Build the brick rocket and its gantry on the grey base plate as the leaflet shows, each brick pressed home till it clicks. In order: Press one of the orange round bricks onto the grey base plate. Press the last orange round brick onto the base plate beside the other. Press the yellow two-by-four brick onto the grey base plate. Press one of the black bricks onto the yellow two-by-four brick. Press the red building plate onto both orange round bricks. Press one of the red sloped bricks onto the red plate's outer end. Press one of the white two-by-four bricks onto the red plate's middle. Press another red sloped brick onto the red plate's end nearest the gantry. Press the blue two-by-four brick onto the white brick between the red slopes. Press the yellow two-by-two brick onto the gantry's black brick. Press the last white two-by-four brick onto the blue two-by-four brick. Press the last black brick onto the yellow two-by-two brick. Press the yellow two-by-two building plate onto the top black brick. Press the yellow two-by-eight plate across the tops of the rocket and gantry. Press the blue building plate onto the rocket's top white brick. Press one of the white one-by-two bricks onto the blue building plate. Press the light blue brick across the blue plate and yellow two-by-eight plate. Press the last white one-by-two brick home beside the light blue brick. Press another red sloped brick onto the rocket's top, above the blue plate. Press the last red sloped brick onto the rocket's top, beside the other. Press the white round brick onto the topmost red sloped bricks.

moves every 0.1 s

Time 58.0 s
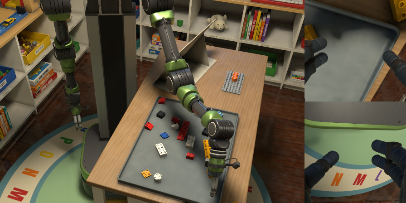C540 R388901658510592463523461411045t500468645i512530647m488530647e389758655 L563784464500600500487500401077t500548645i512454646m488454646e534736562

R500501501
R500498501e499494504 L500496501e500495500
R500493501e499489503 L500491501e500490500
R500487501e499483502 L500484501e500483500
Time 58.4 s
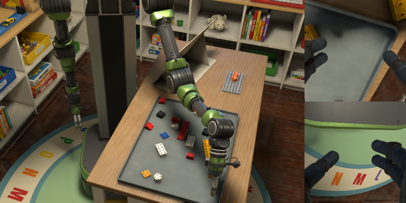C540 R388900659510592463523461411045t500468645i512530647m488530647e389757656 L563782464500600500487500401077t500548645i512454646m488454646e534735562

R500481500e499477503 L500479500e500478499
R499476500e497471508 L500473500e500474499
R499470501e495465517 L500468500e500472499
R499470501e495464517 L499468501e500472499
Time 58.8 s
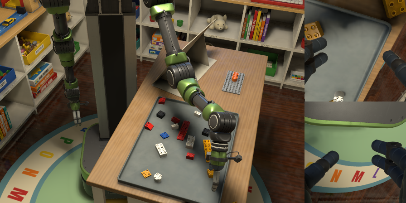C540 R388891658510592463523462411045t500468645i512530647m488530647e388749657 L563773464500600500487500401077t500548645i512454646m488454646e534728562

R500472500e497467512 L499470501e500472499
R500474500e498469507 L499472501e500472500
R500474500e499470506 L500472501e500472500
R500475501e499471503 L500473501e500472500
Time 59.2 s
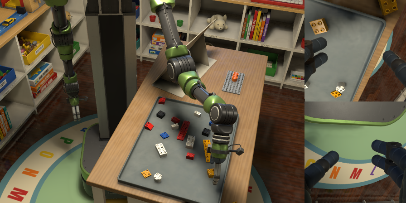C540 R388881658510592463523462411045t500468645i512530647m488530647e388739659 L563764464500600500487500401077t500548645i512454646m488454646e534719561

R500475501e499470504 L500473501e500472500
R500475501e499471503 L499474501e500472500
R500474500e499470505 L499472501e500472500
R500475501e499471503 L499473501e500472500
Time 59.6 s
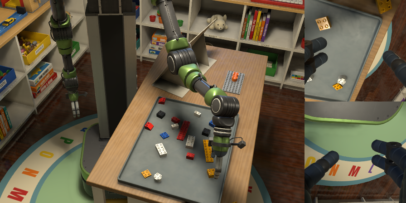C540 R388872658510592463523461411045t500468645i512530647m488530647e388730659 L563755464500600500487500401077t500548645i512454646m488454646e534710561

R499474501e498470505 L500472501e500472499
R499475501e499471503 L500473501e500472499
R499474500e498470505 L500472501e500471499
R500475501e500471502 L500473501e500472500
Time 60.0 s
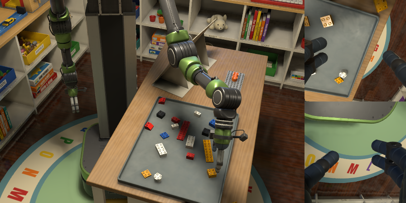C540 R388863658510592463523461411045t500468645i512530647m488530647e388721659 L563746464500600500487500401077t500548645i512454646m488454646e534701562

R500475501e500471502 L499473501e500471500
R500474501e499469505 L499472501e500471499
R500474500e498470505 L499472501e500472499
R500475500e499471504 L500473500e500472499
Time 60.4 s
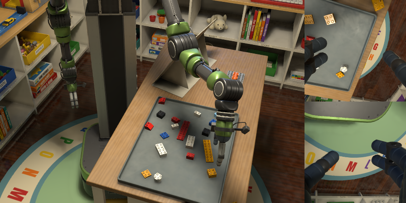C540 R388854658510592463523461411045t500468645i512530647m488530647e388712660 L563737464500600500487500401077t500548645i512454646m488454646e534692562

R500475501e499471503 L500473501e500472499
R499475501e499471502 L500473501e500472500
R499475501e499470503 L500473501e500472500
R500475501e499471503 L499473501e500472500
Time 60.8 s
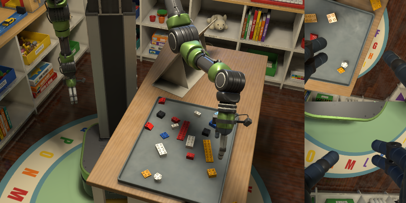C540 R388846659510592463523462411045t500468645i512530647m488530647e388704659 L564728464500600500487500401077t500548645i512454646m488454646e534683562

R500478501e501474497 L499476501e500472500
R500482500e503479488 L499480501e500473500
R500488500e503485490 L499486501e500480500
hold
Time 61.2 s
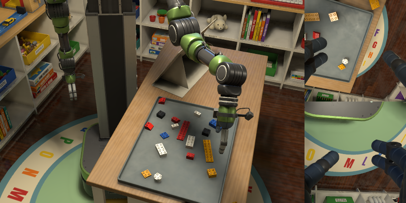C540 R388839658510592463523461411045t500468645i512530647m488530647e389697656 L563722464500600500487500401077t500548645i512454646m488454646e534675562

hold
hold
L500499501
hold
hold
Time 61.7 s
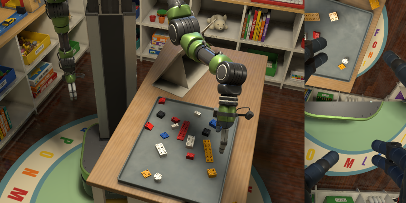C540 R388839658510592463523461411045t500468645i512530647m488530647e389696655 L563721464500600500487500401077t500548645i512454646m488454646e534674562

hold
B498496500
B494484500
B489471500
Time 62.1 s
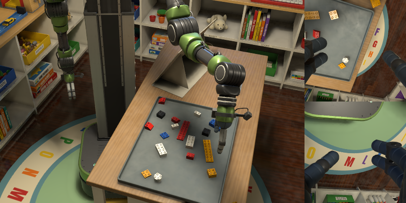C540 R385838660509592463524462411045t500468645i512530647m488530647e386696656 L561723465499600500487500401077t500548645i512454646m488454646e531674563

B487464500
B488466500
B492477500
hold
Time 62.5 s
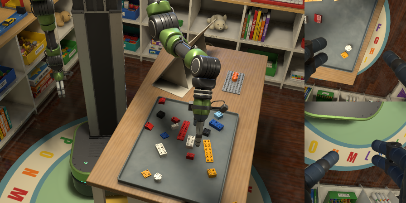C540 R369840664511592462523461411045t500468645i512530647m488530647e372696660 L543720470501600500487500401077t500548645i512454646m488454646e517674567

hold
hold
hold
hold
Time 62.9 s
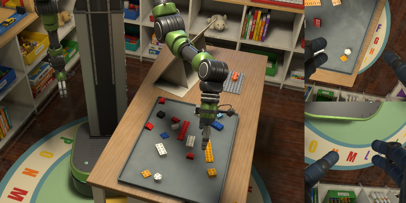C540 R373839663509592463524462411045t500468645i512530647m488530647e373696660 L549723469499600500487500401077t500548645i512454646m488454646e518674567

hold
hold
hold
hold
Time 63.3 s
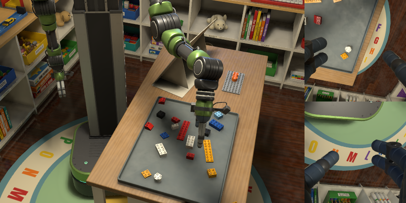C540 R371839664510592463523461411045t500468645i512530647m488530647e372696660 L546721470500600500487500401077t500548645i512454646m488454646e517674567

hold
hold
hold
hold
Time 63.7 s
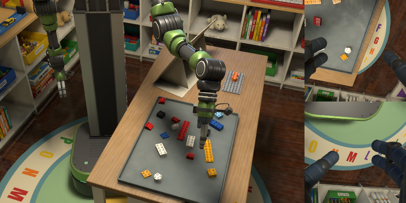C540 R372839663510592463524462411045t500468645i512530647m488530647e372696660 L547722469500600500487500401077t500548645i512454646m488454646e517674567

L502503513500506500500
L507508526500513500500
L514515544500521500500
L519518556500528500500
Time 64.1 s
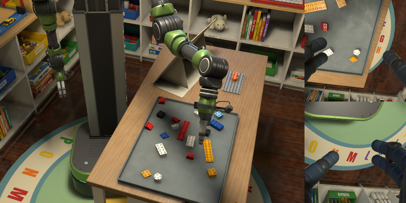C540 R372839663510592463523461411045t500468645i512530647m488530647e372696660 L550724478500600500472500404077t500548645i512454646m488454646e518678571

L522521564500532500500
L522522568500535500500
L522522570500536500500
L522522570500536501500
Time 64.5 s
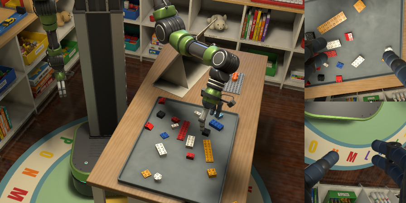C540 R372839664510592463523461411045t500468645i512530647m488530647e372696660 L558731499501600500438500421077t500548645i512454646m488454646e521686584

L522523570500536501500
L522523570500535500500
L522523571500534499500
L522524573499531496500
